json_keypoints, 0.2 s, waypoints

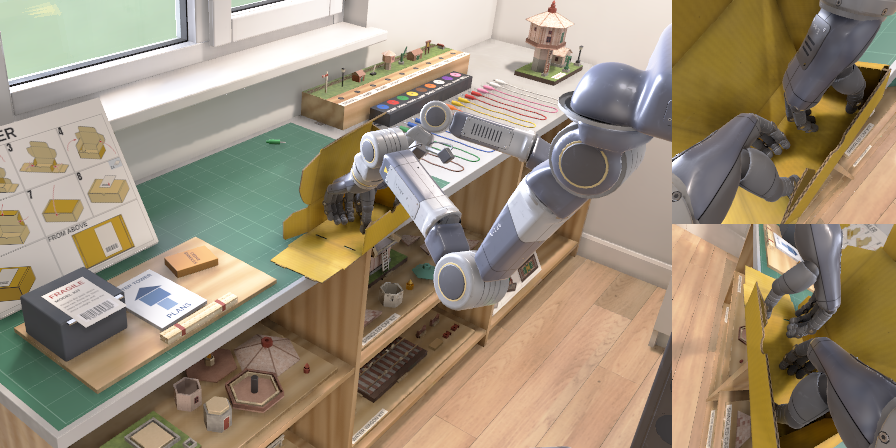R 566 -39 777, 1 0 -100, 49 87 1, 49, tips 15 15 124, 21 79 126, 3 78 125, -12 79 122, -28 81 109. L 563 58 800, -8 -3 -100, -94 32 6, 38, tips 15 -19 125, 21 -73 125, 4 -72 125, -12 -73 122, -28 -75 109. Base. Camera -199 1167 1572, 51 -70 -50, -78 -62 6
{"right": {"points": [565.2, -39.4, 897.5, 549.4, -69.4, 777.3, 583.2, -9.3, 777.6], "thumb": [15.4, 14.6, 124.5], "index": [21.1, 79.0, 125.6], "middle": [3.3, 78.1, 125.0], "ring": [-12.3, 79.0, 121.6], "little": [-27.8, 81.0, 109.2]}, "left": {"points": [572.5, 60.9, 919.2, 535.7, 67.1, 801.5, 591.0, 48.3, 797.7], "thumb": [14.8, -18.9, 124.8], "index": [20.9, -72.7, 125.2], "middle": [3.9, -72.2, 125.2], "ring": [-12.4, -73.1, 121.8], "little": [-27.6, -74.7, 109.3]}, "base": [0.0, 0.0, 0.000]}

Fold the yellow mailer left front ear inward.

{"right": {"points": [564.3, -39.7, 880.7, 551.6, -63.5, 760.6, 578.2, -16.2, 760.7], "thumb": [12.4, 22.6, 124.3], "index": [20.9, 81.6, 126.0], "middle": [4.3, 79.1, 125.0], "ring": [-12.3, 79.2, 121.6], "little": [-27.9, 81.1, 109.2]}, "left": {"points": [582.5, 105.5, 918.7, 548.2, 100.1, 800.1, 604.6, 82.9, 799.2], "thumb": [17.2, -17.9, 124.8], "index": [20.9, -74.7, 125.2], "middle": [3.9, -74.2, 125.2], "ring": [-12.4, -75.1, 121.8], "little": [-27.6, -76.8, 109.3]}, "base": [0.0, 0.1, 0.001]}
